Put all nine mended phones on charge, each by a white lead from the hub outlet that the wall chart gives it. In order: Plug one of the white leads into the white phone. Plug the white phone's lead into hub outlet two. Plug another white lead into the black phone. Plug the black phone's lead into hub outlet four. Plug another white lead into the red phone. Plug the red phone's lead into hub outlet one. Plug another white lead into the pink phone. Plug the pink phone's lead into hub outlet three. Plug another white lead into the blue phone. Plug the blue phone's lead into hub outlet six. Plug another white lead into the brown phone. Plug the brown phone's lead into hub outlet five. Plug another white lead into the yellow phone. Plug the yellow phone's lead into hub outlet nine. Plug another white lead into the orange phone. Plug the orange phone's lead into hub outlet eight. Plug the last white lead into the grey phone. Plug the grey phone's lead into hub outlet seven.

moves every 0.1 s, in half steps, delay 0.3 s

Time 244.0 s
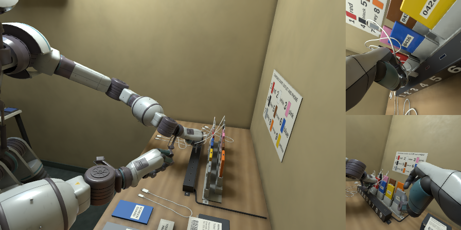C526 R495622397545569557573435521009t524538634i526579636m509554593e376582278 L537663490525582551404526504000t516450652i524429655m509444579e417599543

L501520504500498498500
hold
hold
hold
hold
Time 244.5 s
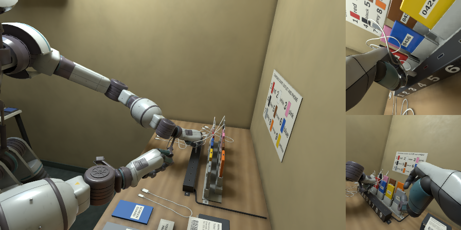C526 R495623397544569557574436521009t524538634i526579636m509554593e376582278 L537665490527582550405530502000t516450652i524429655m509444579e416601542

L500502502i503518494
L500500502500500500500t506492497i502512496m500500502
Lt505503499i500501498m500500507
Lt504510500i498494499m500503511
L500498500500502502500t504510501i498492500m500501510
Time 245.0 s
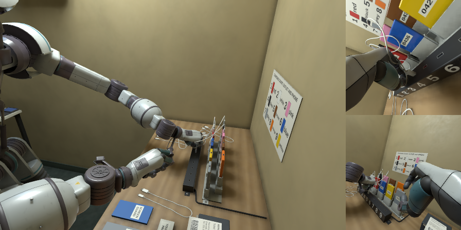C526 R495622397545569557573435521009t524538634i526579636m509554593e376582278 L537664491527582550405530502000t517450653i525430656m509444579e416601542

L502492498501504506500t503510501i498492500m500500507
L502488498499506510500t502508501i499494500m500500503e510480511
L502484498498508512500t501506501m500500502
L500482498498510514500t500499500
L500482498498510514500t500492499i501505499m500499499
